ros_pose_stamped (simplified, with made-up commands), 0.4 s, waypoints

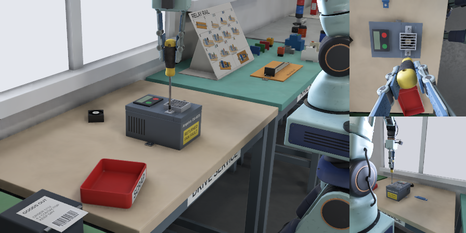R 430 204 273, 0 0 -100, -95 -32 0, 30. Base. Camera -253 1296 593, 48 -80 -36, -85 -53 3
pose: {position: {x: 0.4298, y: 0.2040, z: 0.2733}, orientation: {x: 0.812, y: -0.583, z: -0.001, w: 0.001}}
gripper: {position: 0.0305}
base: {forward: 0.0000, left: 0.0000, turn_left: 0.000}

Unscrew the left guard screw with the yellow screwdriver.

pose: {position: {x: 0.4275, y: 0.2037, z: 0.2693}, orientation: {x: 0.988, y: -0.154, z: 0.001, w: 0.002}}
gripper: {position: 0.0223}
base: {forward: -0.0001, left: -0.0002, turn_left: 0.000}
